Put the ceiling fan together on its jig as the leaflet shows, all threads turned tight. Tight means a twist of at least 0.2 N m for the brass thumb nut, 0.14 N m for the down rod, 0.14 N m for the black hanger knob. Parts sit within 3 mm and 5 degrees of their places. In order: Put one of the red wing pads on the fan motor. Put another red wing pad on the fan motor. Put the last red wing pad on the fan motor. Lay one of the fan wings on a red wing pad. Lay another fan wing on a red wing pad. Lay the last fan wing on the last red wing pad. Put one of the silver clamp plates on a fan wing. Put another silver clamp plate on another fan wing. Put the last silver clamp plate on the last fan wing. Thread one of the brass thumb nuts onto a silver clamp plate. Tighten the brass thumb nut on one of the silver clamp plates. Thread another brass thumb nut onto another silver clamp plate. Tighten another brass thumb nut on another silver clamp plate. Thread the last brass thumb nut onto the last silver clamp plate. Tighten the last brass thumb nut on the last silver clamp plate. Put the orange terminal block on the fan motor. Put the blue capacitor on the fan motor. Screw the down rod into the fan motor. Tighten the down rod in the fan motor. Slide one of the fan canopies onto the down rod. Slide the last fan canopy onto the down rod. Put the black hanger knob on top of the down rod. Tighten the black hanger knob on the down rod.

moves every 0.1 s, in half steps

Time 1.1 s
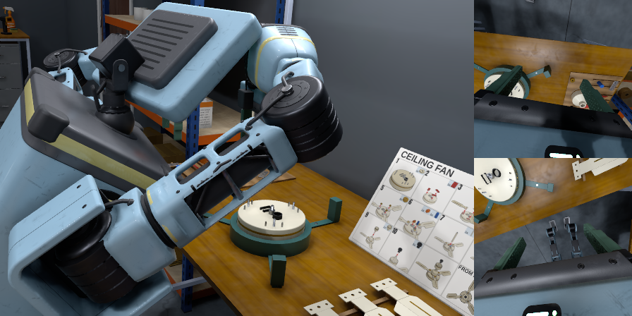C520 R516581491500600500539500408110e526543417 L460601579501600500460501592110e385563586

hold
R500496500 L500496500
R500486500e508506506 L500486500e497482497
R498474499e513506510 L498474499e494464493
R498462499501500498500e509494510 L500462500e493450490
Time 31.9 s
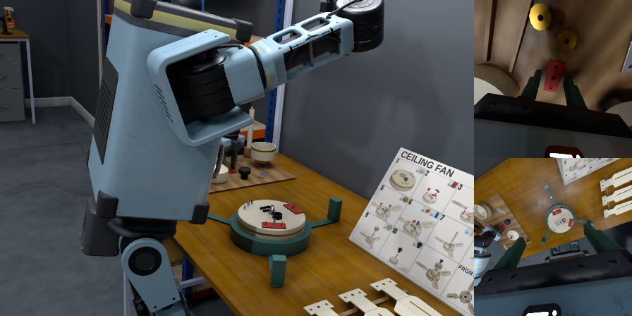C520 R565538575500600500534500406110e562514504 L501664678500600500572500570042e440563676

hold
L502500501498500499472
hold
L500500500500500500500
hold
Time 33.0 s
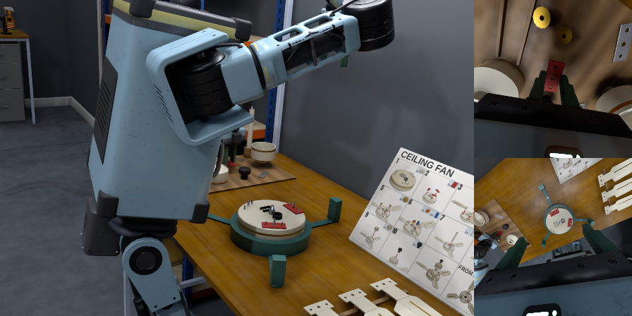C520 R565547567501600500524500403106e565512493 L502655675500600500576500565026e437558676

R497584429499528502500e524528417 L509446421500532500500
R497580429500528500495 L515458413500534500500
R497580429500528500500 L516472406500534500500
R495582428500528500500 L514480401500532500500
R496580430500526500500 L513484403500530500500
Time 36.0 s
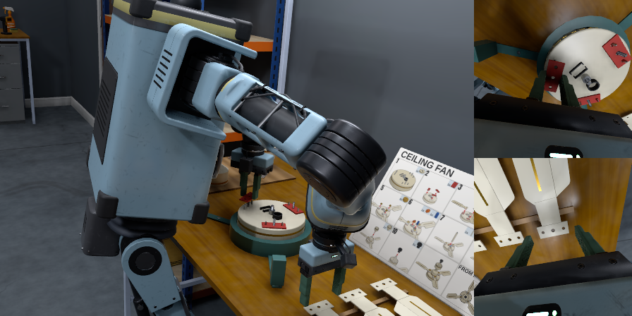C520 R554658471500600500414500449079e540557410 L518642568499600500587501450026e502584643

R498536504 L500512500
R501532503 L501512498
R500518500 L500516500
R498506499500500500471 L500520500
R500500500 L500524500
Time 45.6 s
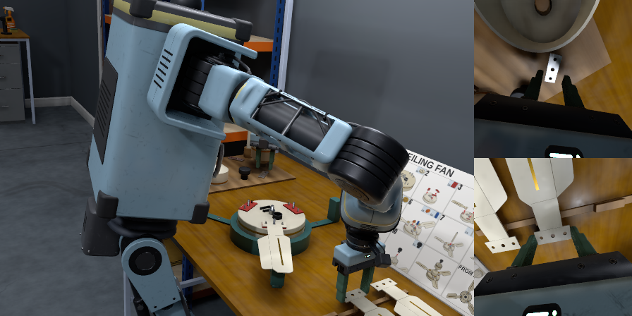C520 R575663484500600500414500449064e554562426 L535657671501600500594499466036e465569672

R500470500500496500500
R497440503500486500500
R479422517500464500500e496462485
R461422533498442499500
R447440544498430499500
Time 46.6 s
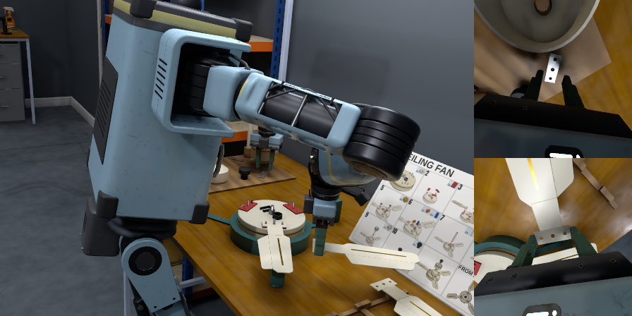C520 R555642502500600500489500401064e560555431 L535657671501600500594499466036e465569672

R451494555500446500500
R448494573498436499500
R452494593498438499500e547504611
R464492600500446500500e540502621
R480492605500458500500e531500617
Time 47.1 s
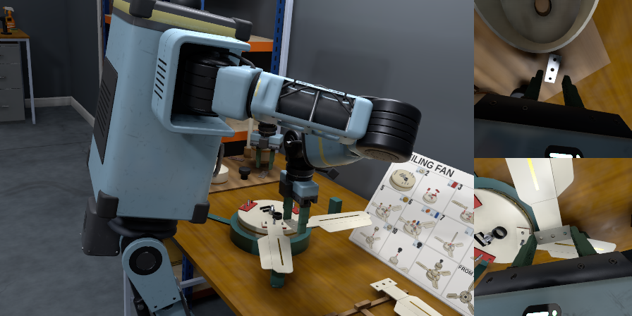C520 R543640524500600499542500409064e570556456 L535658671501600500594499466036e465569672

R494494602500472500500e518504607
R506490590503486499500e508500585 L500496500500500500500
R512494576503494499500
R517496569 L498502499
R520496573
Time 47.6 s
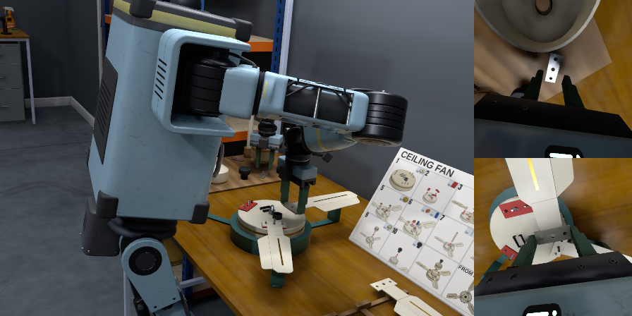C520 R546639547500600500551500414064e573557479 L535657671500600500594500466036e465569672

R523498585
R526502595
R521508580
R514514557
R507512527
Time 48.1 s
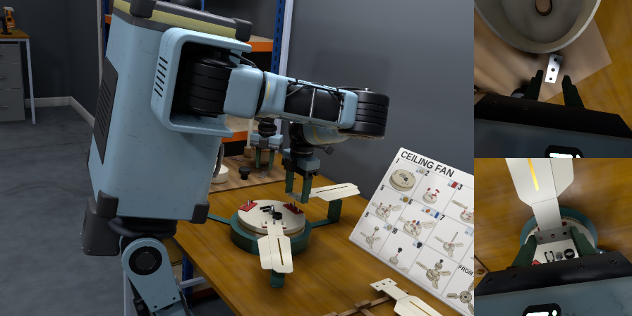C520 R551641567500600500551500414064e570560496 L535657671500600500594500466036e465569672

R503504508
hold
hold
R494508493502500501500
R488516488501500503500
R491518491
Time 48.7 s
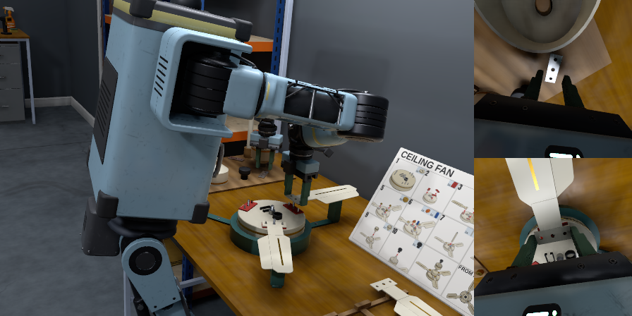C520 R550643566499600501551501414064e570562496 L535657671500600500594500466036e465569672

R497518497
R500522500
R500526500
R500518500
R500506500
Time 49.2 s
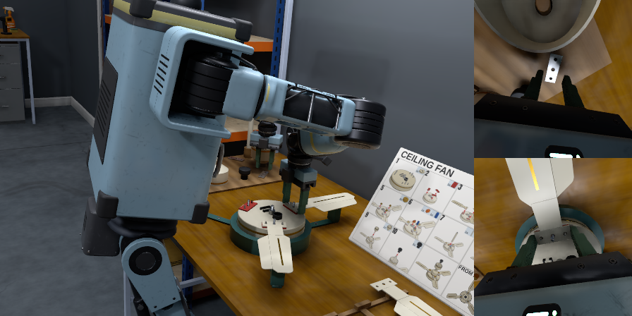C520 R549649566499600501551501414064e569565496 L535657671500600500594500466036e465569672

hold
hold
R500500500500500500510
hold
hold
hold
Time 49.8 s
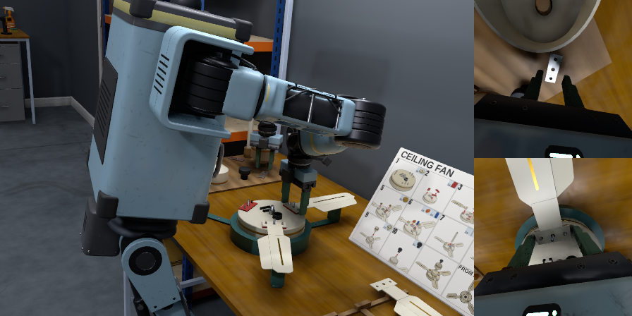C520 R549649566499600501551501414074e569565496 L535657671500600500594500466036e465569672

R500488500500504500500
R501468498500514500500
R509460491500534500500
R515470481500556500500
R521486472500568500500
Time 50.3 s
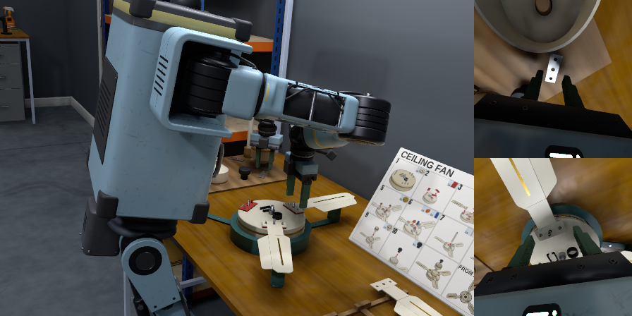C520 R551642563499600501528501404074e570562493 L535657671500600500594500466036e465569672

R523494469500572500500
R524498465500574500500e507500459
R525500463500574500500e505500459
R527502464500576500500e502504457
R525502463500574500500
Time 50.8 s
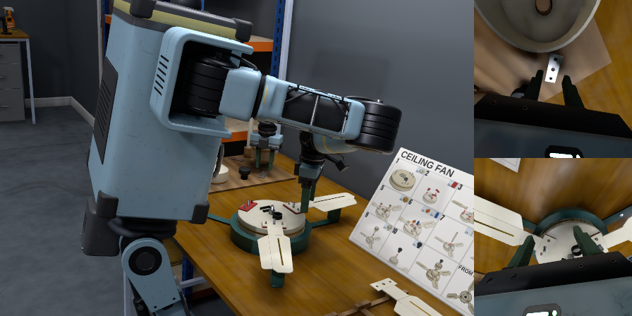C520 R558642554500600501460501409074e572563482 L535657671500600500594500466036e465569672

R526504461500574500500
R526508461500574500500
R528508462500576500500
R528506462500574500500
R526508461500574500500
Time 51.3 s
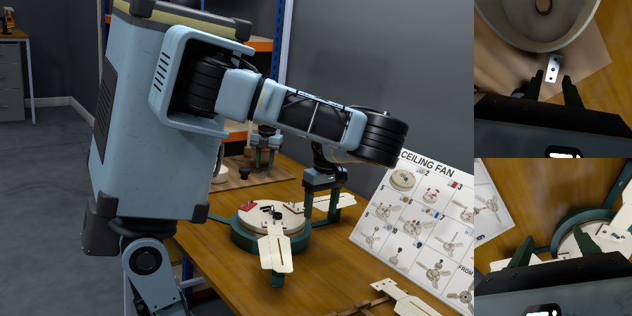C520 R565643543500600501410501457074e571566470 L535657671500600500594500466036e465569672

R526508461500574500500
R529510460500574500500
R529510460500574500500e495504463
R529510460500576500500e494502464
R526510461500574500500
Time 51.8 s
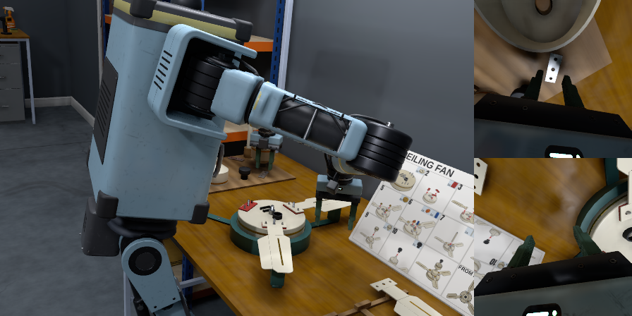C520 R572646533501600500403501526074e569568459 L534658671500600500594500466036e465569672

R526508461500574500503
R527510459500574500500
R529512460500574500500
R529512460500574500500
R527510459502574501500
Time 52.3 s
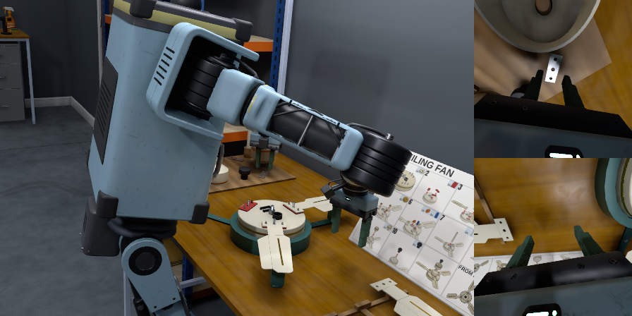C520 R580649522501600500443501582077e565570450 L535657671500600500594500466036e465569672

R527510459502574501500
R529512460500574500500e489500475
R528510462500574500500
R528510462500574500500
R527512459500574500500
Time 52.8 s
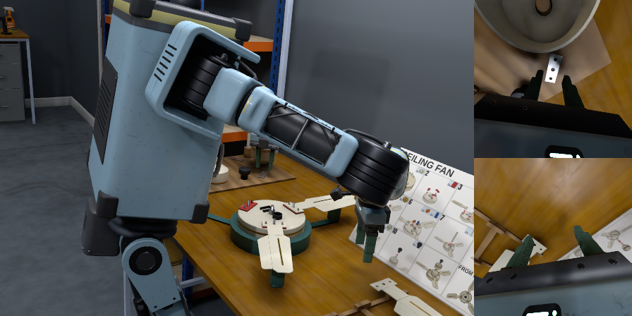C520 R587652511500600500510500599077e562572443 L535657671500600500594500466036e465569672

R529510460500574500500
R527512459500574500500
R526512461500574500500
R526510461500572500500
R524508467502562501500e495496487
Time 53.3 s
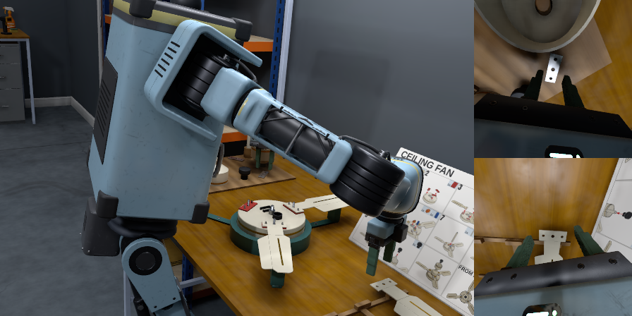C520 R595654500500600500572500570077e559574438 L535657671500600500594500466036e465569672

R518506475502546501500
R512504483500530500500
hold
hold
hold
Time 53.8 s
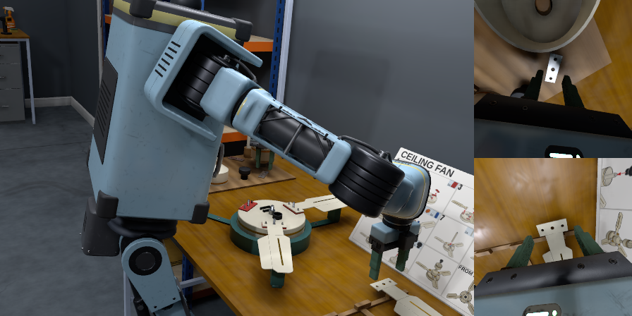C520 R598655496500600500586500550077e558573436 L535657671500600500594500466036e465569672

R499516502
R499534502
R497540501
R499532502
R499520502
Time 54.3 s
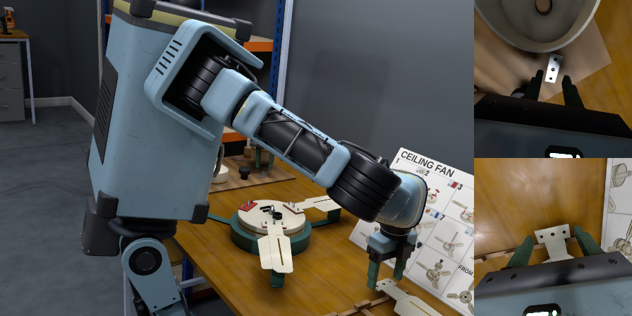C520 R597663497500600500586500551077e558576439 L535657671500600500594500466036e465569672

hold
hold
R500500500498498499473
hold
R500498500500500500500
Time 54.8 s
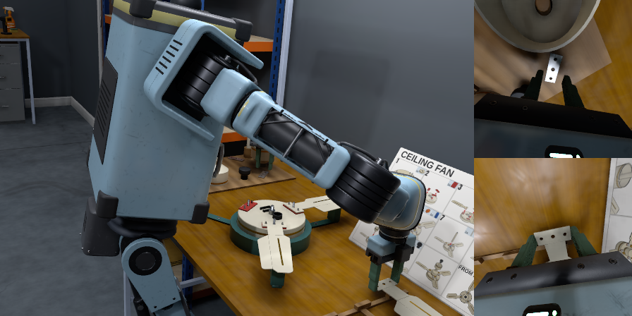C520 R597664497500600499586500552064e558577439 L535657671500600500594500466036e465569672

hold
hold
hold
R496472500500490500500 L501516503
R488446501500476500500 L502530505
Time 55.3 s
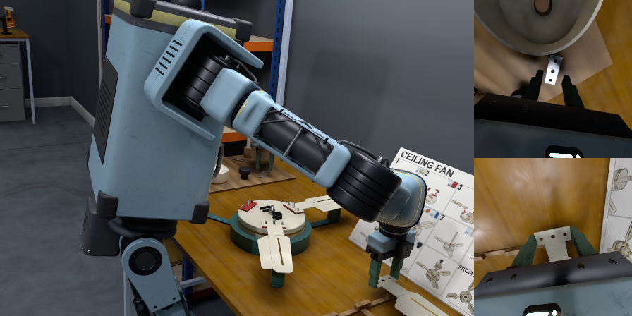C520 R597659497500600500583500556064e558576438 L535660671500600500594500466036e465570672

R469442506501454498500 L500534504
R445454510498434499500 L498530504
R428464514498426499500 L499518502
R423472516497426501500 L500506500500500500474
R421480515499428502500e497484488
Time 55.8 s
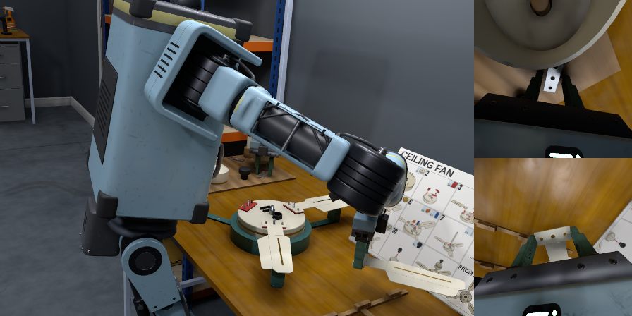C520 R580649500500600500534500594064e556570432 L535665672500600500594500466030e467573670

R427484516500432500500
R437488513500444500500
R444490512500450500500
R440490517500446500500
R432488524498436499500
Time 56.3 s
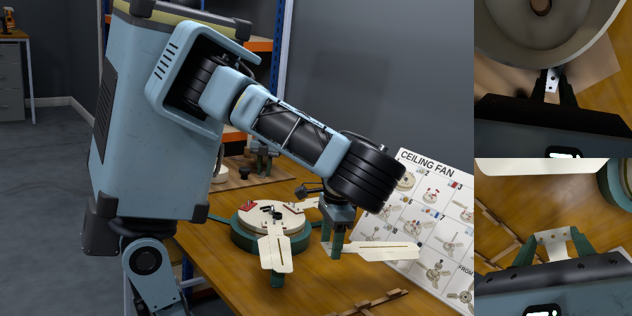C520 R562645504500600500479500598064e556569430 L535665672500600500594500466022e467573670

R429486532498428499500e517502525
R430486539498424499500e523502537
R433486547500424500500e526508549
R435486552500424500500e530510561
R439486558500424500500e531510573
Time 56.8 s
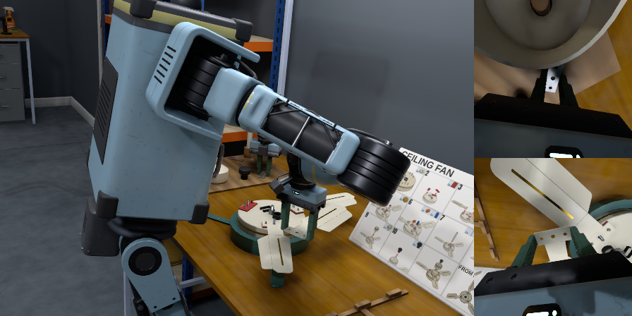C520 R543642516500600500419500559064e562570442 L535665672500600500594500466022e467573671

R445484565500424500500e530506586
R449486569500426500500e528502594
R455486572500428500500
R464488567500438500500
R471488559500448500500
